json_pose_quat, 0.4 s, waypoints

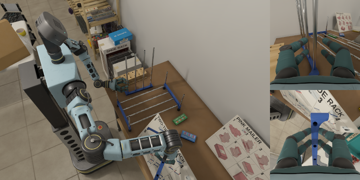R 350 -613 329, 0 0 -100, 60 -80 0, 11, tips 18 -14 131, 19 14 131, -19 13 131, -19 -14 130. L 432 27 123, 86 -51 0, -51 -86 0, 36, tips 19 26 131, 19 -26 131, -19 -26 131, -19 26 131. Base. Camera 96 -802 1273, 26 53 -81, 89 -45 -1
{"right": {"position": [0.350, -0.613, 0.329], "rotation": [0.001, -0.948, -0.318, 0.000], "gripper": 0.011, "thumb": [0.018, -0.014, 0.131], "index": [0.019, 0.014, 0.131], "middle": [-0.019, 0.013, 0.131], "ring": [-0.019, -0.014, 0.130]}, "left": {"position": [0.432, 0.027, 0.123], "rotation": [0.185, 0.684, -0.186, 0.681], "gripper": 0.036, "thumb": [0.019, 0.026, 0.131], "index": [0.019, -0.026, 0.131], "middle": [-0.019, -0.026, 0.131], "ring": [-0.019, 0.026, 0.131]}, "base": [0.000, 0.000, 0.000]}

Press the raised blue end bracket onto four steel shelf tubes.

{"right": {"position": [0.373, -0.514, 0.360], "rotation": [0.072, -0.958, -0.279, -0.016], "gripper": 0.000, "thumb": [0.018, 0.005, 0.122], "index": [0.019, -0.017, 0.113], "middle": [-0.019, -0.017, 0.113], "ring": [-0.019, 0.014, 0.113]}, "left": {"position": [0.384, 0.069, 0.151], "rotation": [0.176, 0.657, -0.245, 0.691], "middle": [-0.019, -0.027, 0.131]}}
